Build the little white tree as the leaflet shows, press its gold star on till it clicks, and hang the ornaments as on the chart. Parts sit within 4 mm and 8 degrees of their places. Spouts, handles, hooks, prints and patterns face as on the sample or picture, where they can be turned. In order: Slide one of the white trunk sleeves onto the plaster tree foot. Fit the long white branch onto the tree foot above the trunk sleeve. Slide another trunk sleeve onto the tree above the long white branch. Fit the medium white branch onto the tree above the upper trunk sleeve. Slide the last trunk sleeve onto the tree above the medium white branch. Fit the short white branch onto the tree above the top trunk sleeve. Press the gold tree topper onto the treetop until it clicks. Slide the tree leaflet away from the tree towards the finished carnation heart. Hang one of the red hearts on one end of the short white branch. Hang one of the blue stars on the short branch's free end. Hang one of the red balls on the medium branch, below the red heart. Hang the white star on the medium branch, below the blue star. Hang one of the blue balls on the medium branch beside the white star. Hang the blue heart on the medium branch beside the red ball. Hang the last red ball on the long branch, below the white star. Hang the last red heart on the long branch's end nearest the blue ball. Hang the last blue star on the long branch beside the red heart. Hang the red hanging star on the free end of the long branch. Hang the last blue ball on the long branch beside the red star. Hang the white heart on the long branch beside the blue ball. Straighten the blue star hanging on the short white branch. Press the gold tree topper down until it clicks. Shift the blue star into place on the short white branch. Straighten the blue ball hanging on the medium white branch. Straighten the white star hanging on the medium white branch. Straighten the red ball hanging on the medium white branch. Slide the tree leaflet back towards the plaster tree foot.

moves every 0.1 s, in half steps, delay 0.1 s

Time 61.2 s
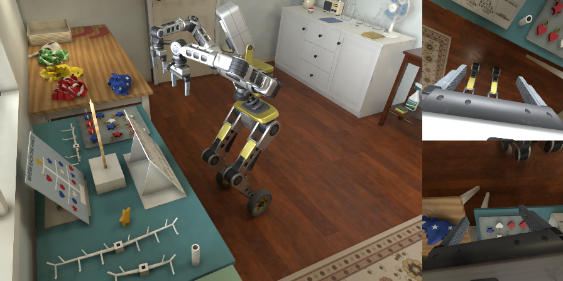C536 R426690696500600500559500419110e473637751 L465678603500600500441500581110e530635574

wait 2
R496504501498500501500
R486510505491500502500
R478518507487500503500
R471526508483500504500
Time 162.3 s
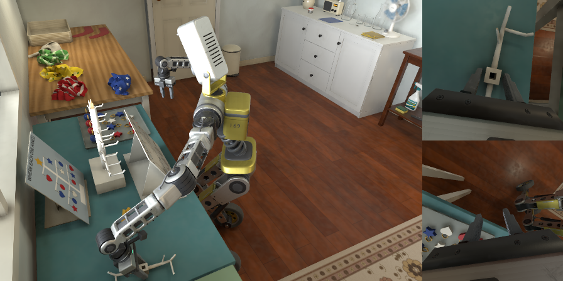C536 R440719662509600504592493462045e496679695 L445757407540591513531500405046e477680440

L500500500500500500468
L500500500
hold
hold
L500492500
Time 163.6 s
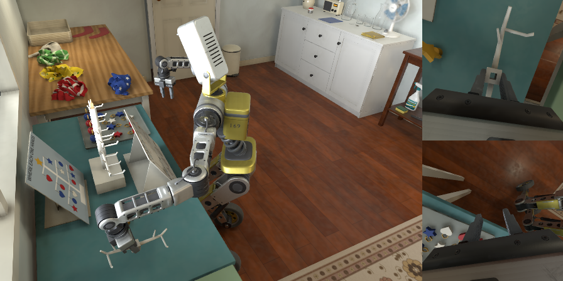C536 R440719662509600504592493462045e496679695 L436733419519595524552511415029e489678438

L450412581510464517500e513508499
L450414581511466514500
L453416581512468512500
L453414581511468507500
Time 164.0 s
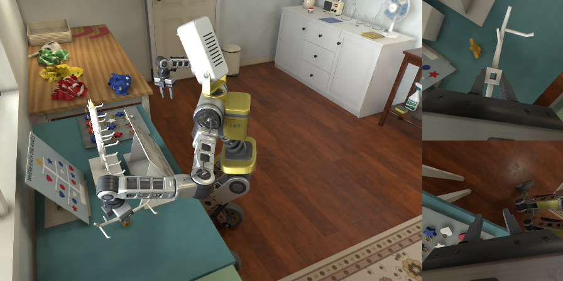C536 R440719662509600504592493462045e496679695 L425715436500594533570524433029e493679437

L453414581510470506500
L454414583510472506500
L457416584512472505500
L457418584511472503500
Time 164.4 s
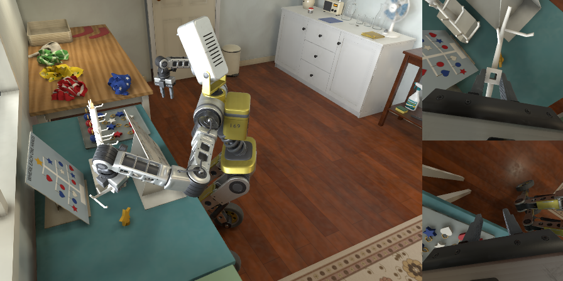C536 R440719662509600504592493462045e497679695 L416696453487592538581532451029e489677438

L457418584510472501500
L456418586511474498500
L456420586510474497500
L456422586510472497500e442456523
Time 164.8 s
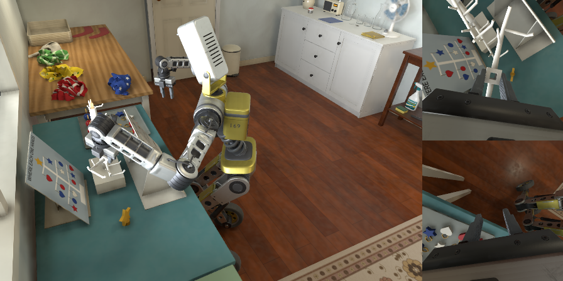C536 R440719662509600504592493462045e496679695 L406679472479589542589534471029e478672440

L457424588510472497500
L459424587510472494500
L458428590511472491500
L457430593510472489500
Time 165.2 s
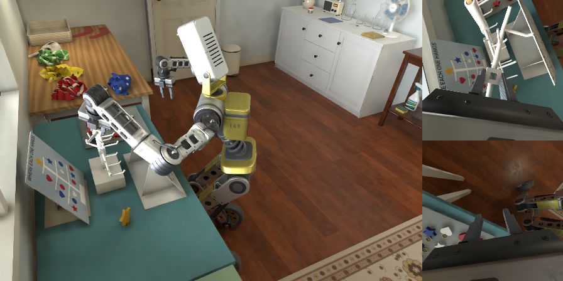C536 R440719662509600504592493462045e496679695 L397662491475587543594532492029e465662446

L456434595508470486500
L455440596509468483500
L456446598507466480500
L458460599506462475500
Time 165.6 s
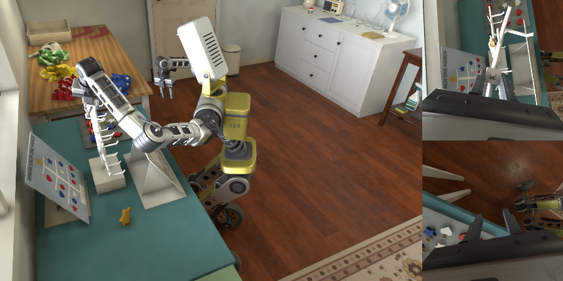C536 R440719662509600504592493462045e496679695 L388649511475587542597520515029e451649459

L463476594504460472500
L470490571502468476500
L480498544501478483500
L491502519500488493500
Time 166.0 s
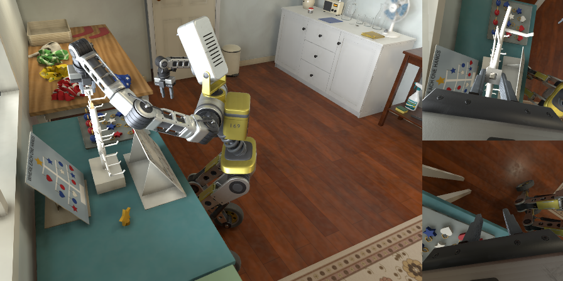C536 R440719662509600504592493462045e496679695 L381644529481590539592502540029e441639478

L499502505501496497500
hold
hold
L500506500
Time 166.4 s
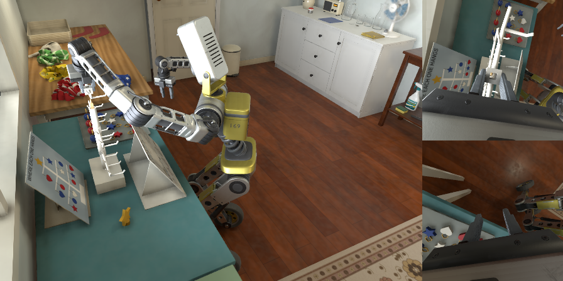C536 R440719662509600504592493462045e496679695 L380644530482591538590500543029e440639481

L502514499
L502526499
L502536499
L502540499
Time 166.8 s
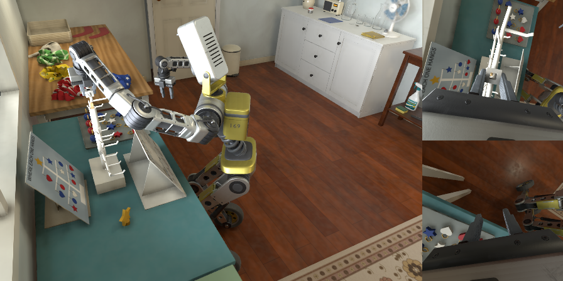C536 R440719662509600504592493462045e496679695 L380648530482591538590500543029e440640479

L502540499
L500534500
L499530498
L500526500
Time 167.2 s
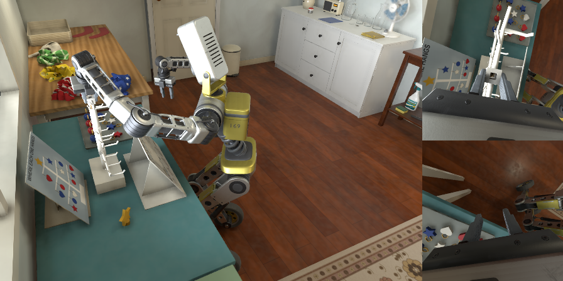C536 R440719662509600504592493462045e497679695 L380656530482590539590500543029e440645474

L502526499
L501518497e505500492
L501510497e504498495
L501504497
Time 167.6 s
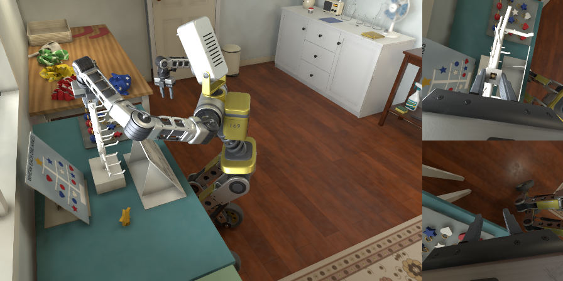C536 R440719662509600504592493462045e497679695 L380660530482590539590500543029e440647472

hold
hold
hold
L501500497498500501516
hold
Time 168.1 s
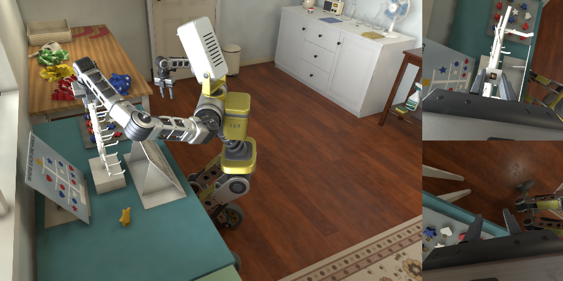C536 R440719662509600504592493462045e497679695 L380661530482590539590500543029e440647472

hold
hold
hold
L500498500
L502492496
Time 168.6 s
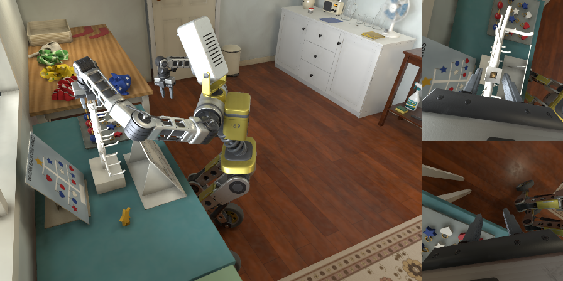C536 R440719662509600504592493462045e496679695 L380661530482591538590501543045e441647472

L505480492
L512464486503504501500
L527448479505508504500
L547444470506516510500
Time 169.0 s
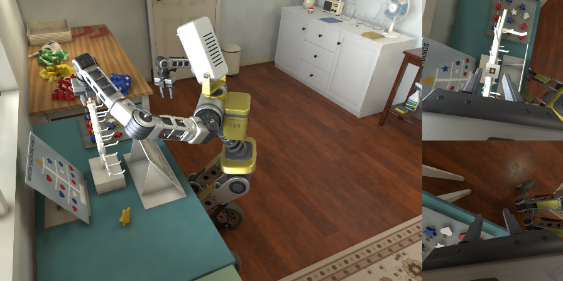C536 R440719662509600504592493462045e496679695 L382655528482590539591500541045e441645472

L569452459510528517500
L578474447514534520489
L579502433511534519500
L572532425507532517500
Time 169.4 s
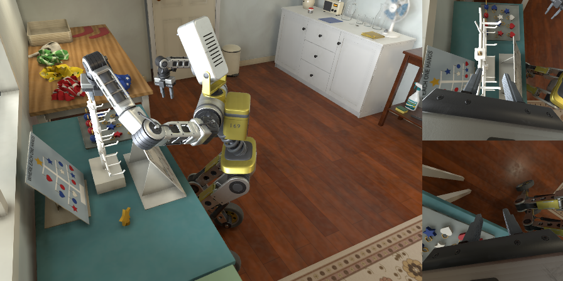C536 R440719662509600504592493462045e497679695 L397647518480584550597510522034e450648461

L561556422505530513500
L549572422503526510500
L539582424501522506500
L532588425498520504500
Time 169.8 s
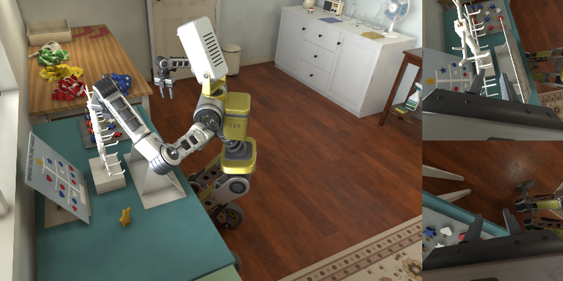C536 R440719662509600504592493462045e497679695 L409660501482580557598519503034e464662446

L527592428497516502500
L522596431496514500500
L518598432494514501500
L513600432493514500500
